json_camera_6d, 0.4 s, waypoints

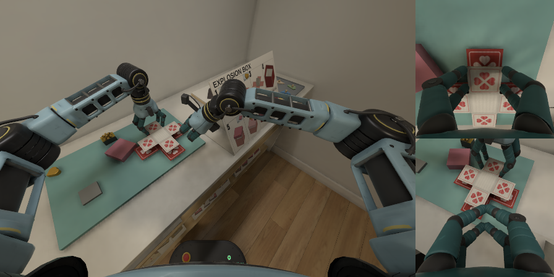R -76 -25 496, -61 34 72, 34 -71 62, 0, tips 19 -2 130, 19 7 131, -19 5 130, -19 -5 130. L -240 -55 602, -4 61 79, 72 -53 45, 56, tips 19 36 131, 19 -36 131, -19 -36 131, -19 36 131. Base. Camera 1280, 0 -66 -75
{"right": {"position": [-0.076, -0.025, 0.496], "rotation": [-0.719, -0.618, -0.318, 0.336, -0.710, 0.618], "gripper": 0.000, "thumb": [0.019, -0.002, 0.130], "index": [0.019, 0.007, 0.131], "middle": [-0.019, 0.005, 0.130], "ring": [-0.019, -0.005, 0.130]}, "left": {"position": [-0.240, -0.055, 0.602], "rotation": [-0.692, -0.587, 0.420, 0.721, -0.530, 0.447], "gripper": 0.056, "thumb": [0.019, 0.036, 0.131], "index": [0.019, -0.036, 0.131], "middle": [-0.019, -0.036, 0.131], "ring": [-0.019, 0.036, 0.131]}, "base": [0.000, 0.000, 0.000]}

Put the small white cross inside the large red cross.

{"right": {"position": [-0.077, -0.024, 0.497], "rotation": [-0.717, -0.622, -0.313, 0.343, -0.707, 0.619], "gripper": 0.000, "thumb": [0.019, 0.022, 0.113], "index": [0.019, -0.032, 0.100], "middle": [-0.019, -0.031, 0.101], "ring": [-0.019, 0.031, 0.101]}, "left": {"position": [-0.241, -0.041, 0.621], "rotation": [-0.696, -0.580, 0.423, 0.717, -0.533, 0.449], "gripper": 0.053, "thumb": [0.019, 0.036, 0.131], "index": [0.019, -0.036, 0.131], "middle": [-0.019, -0.036, 0.131], "ring": [-0.019, 0.035, 0.131]}, "base": [0.000, 0.000, 0.001]}
